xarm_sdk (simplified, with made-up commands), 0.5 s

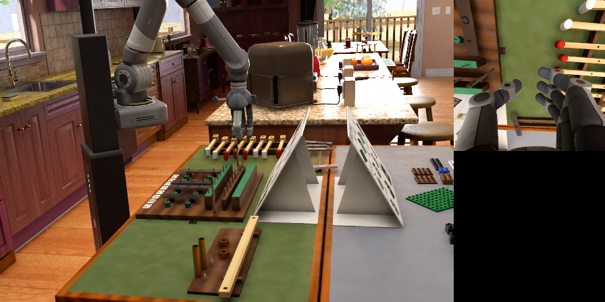R 399 -226 138, -1 0 -100, 59 81 -1, 29, tips 0 -27 176, 30 25 178, 0 25 178, -30 25 178. Base. Camera -429 -1982 627, 38 88 -27, 91 -41 -6
arm.set_servo_cartesian([398.7, -226.3, 138.4, -179.5, -0.2, 144.2])
arm.set_gripper_position(164)
arm.move_thumb(0.0, -27.4, 175.9)
arm.move_index(30.3, 25.2, 178.4)
arm.move_middle(0.0, 25.3, 178.1)
arm.move_ring(-30.3, 25.2, 178.2)
base.move(0.0, 0.0, 0.0)

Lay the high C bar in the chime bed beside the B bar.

arm.set_servo_cartesian([521.5, -189.4, 130.1, -179.9, 0.0, 144.4])
arm.set_gripper_position(171)
arm.move_thumb(0.0, -28.3, 175.6)
arm.move_index(30.3, 25.6, 178.5)
arm.move_middle(0.0, 25.1, 177.9)
arm.move_ring(-30.3, 25.5, 178.2)
